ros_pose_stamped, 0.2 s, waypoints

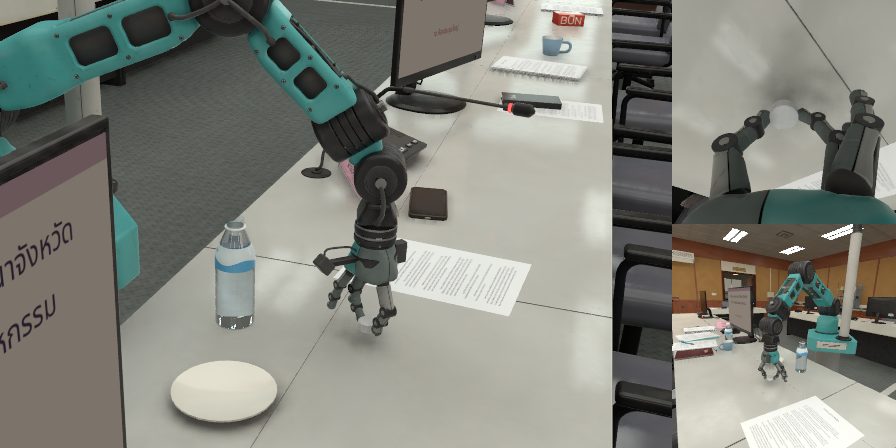R 295 481 34, 1 -1 -100, -100 -7 -1, 25, tips 0 -21 121, 19 70 120, 0 19 123, -19 71 119. Camera 1225 -114 650, -80 46 -39, 48 88 5
pose: {position: {x: 0.2946, y: 0.4807, z: 0.0342}, orientation: {x: 0.732, y: -0.681, z: 0.006, w: 0.000}}
gripper: {position: 0.0248}
thumb: {thumb_x: 0.0000, thumb_y: -0.0206, thumb_z: 0.1212}
index: {index_x: 0.0193, index_y: 0.0697, index_z: 0.1199}
middle: {middle_x: 0.0000, middle_y: 0.0191, middle_z: 0.1227}
ring: {ring_x: -0.0193, ring_y: 0.0711, ring_z: 0.1195}

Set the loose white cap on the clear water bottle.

pose: {position: {x: 0.2883, y: 0.4737, z: 0.0792}, orientation: {x: 0.735, y: -0.678, z: 0.006, w: 0.000}}
gripper: {position: 0.0101}
thumb: {thumb_x: 0.0000, thumb_y: -0.0108, thumb_z: 0.1181}
index: {index_x: 0.0193, index_y: 0.0657, index_z: 0.1218}
middle: {middle_x: 0.0000, middle_y: 0.0039, middle_z: 0.1175}
ring: {ring_x: -0.0193, ring_y: 0.0688, ring_z: 0.1201}
